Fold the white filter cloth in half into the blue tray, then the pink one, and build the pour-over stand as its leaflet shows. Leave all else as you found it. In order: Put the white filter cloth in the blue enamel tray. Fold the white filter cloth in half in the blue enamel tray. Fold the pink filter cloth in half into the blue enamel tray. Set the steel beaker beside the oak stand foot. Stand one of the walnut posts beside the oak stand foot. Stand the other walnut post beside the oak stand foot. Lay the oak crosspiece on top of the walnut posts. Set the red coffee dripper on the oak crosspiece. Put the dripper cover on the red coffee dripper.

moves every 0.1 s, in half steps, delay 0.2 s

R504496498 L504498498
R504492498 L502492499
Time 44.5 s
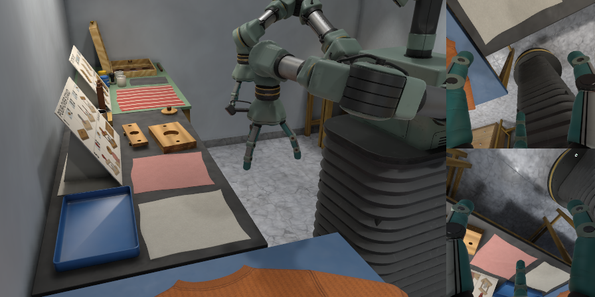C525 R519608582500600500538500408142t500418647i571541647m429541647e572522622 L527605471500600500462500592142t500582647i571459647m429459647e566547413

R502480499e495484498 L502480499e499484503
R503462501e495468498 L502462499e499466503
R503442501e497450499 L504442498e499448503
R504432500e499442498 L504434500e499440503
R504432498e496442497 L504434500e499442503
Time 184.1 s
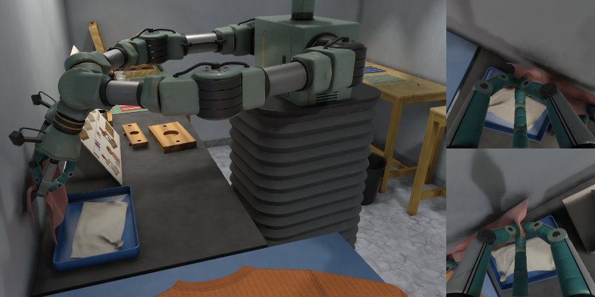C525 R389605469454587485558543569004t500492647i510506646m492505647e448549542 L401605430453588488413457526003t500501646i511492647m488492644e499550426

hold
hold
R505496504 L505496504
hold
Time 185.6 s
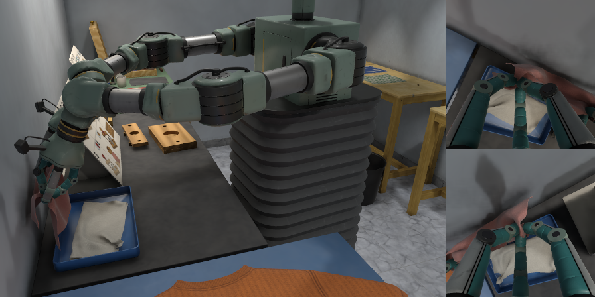C525 R390612470455588485558542570004t500492647i510506646m492505647e447553543 L402612431454588488413458526003t500501646i511492647m488492644e499555425

R550542519503500492500 L551544516503500492500
R555540519502500490500 L554540517504500491500
R555540519503500492500 L555540519503500492500
R555540519503500492500 L554540517503500492500
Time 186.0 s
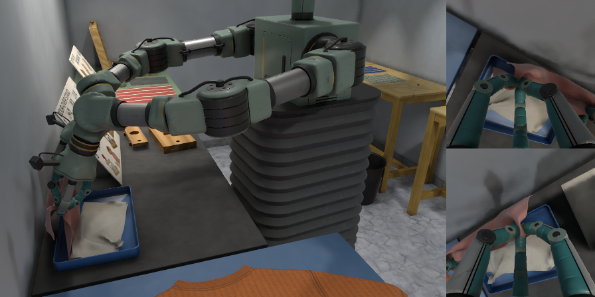C525 R398621473458590486560539570004t500492647i510506646m492505647e446557547 L410621433457590490411461525003t500501646i511492647m488492644e503558421

R555542519503500492500 L555540519503500492500
R555542519503500492500 L554542517503500492500
R554542517503500492500 L555542519503500492500
R554540517503500492500 L554542517501500493500
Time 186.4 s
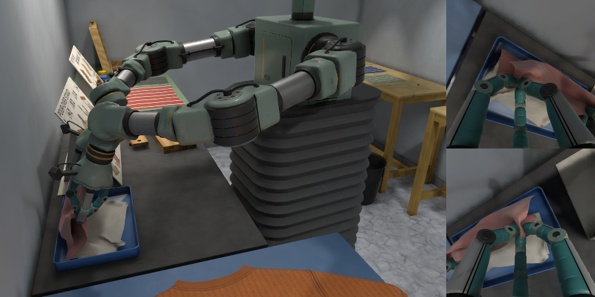C525 R406628475463592487562535571004t500492647i510506646m492505647e445561551 L418628436462592491410465524003t500501646i511492647m488492644e506561417

R552542518503500492500 L554540517503500492500
R551542520503500492500 L553542515503500492500
R550540519503500492500 L550540514503500492500
R547536516503500492500 L547536516503500492500
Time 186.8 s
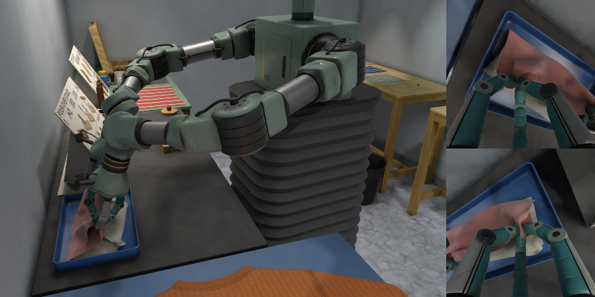C525 R415635478467594488563531571004t500492647i510506646m492505647e445564553 L427635438466594492408468524003t500501646i511492647m488492644e510564414

R533524512 L533524512
L519512506
hold
hold
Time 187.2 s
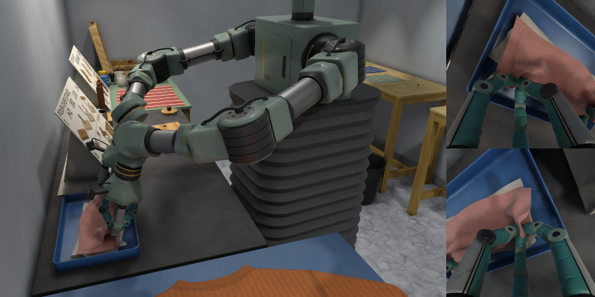C525 R421640480470595489564529571004t500492647i510506646m492505647e445567555 L433640440469595493407471523003t500501646i511492647m488492644e512567413

hold
hold
hold
R501498502
L501498502
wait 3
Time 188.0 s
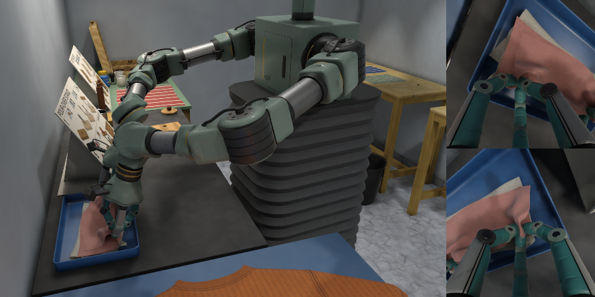C525 R421641480470595489564528571004t500492647i510506646m492505647e445567555 L433641440469595493407471523003t500501646i511492647m488492644e512567413

Rt500513493i485491491 L501496502i484511490
Rt500506496i491495494m510494493 Lt500497496i491508493m505504497
Rt500492498i503501498m496502497 Lt500513500i503501498m496499501
Rt500484500i511506500m487508499 Lt500522500i511496499m490495502
Rt500483500i513508501m485509500 Lt500523501i512493500m489493502
Rt500489501 Lm493495502
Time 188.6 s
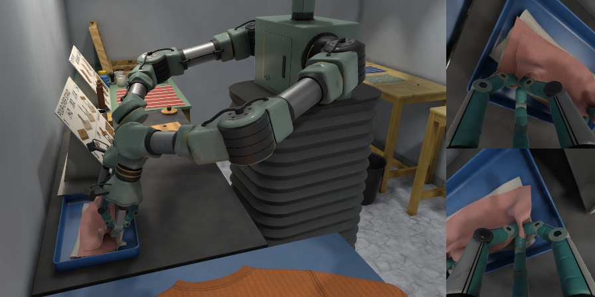C525 R421641480470595489564528571013t500484646i513507645m489506645e445567555 L433641440469595493407471523014t500513646i514492645m485492645e512567413

Ri504503501m495503501 Lt500505501i504497501
Rt500499500
hold
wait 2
R503492501t500492501i508504500m493504500 L501468502
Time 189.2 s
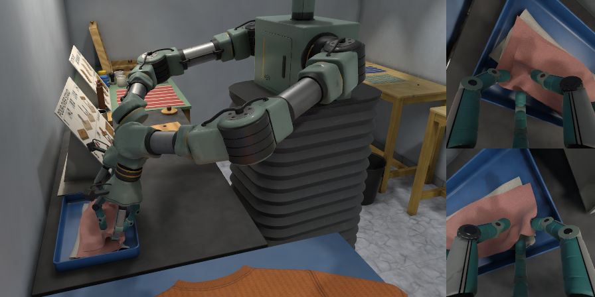C525 R421641480470595489564528571037t500474646i523513647m477513647e445567555 L433641440469595493407471524036t500526647i523487647m477487647e512567413

R503484501t500483501i515508500m485509500 L507436501
R503476501t500481500i517509500m483510500 L528404492501500497500
R501472502 L558394481502500495500
R501468502 L591400466502500490500
R501466502 L615412456502500487500
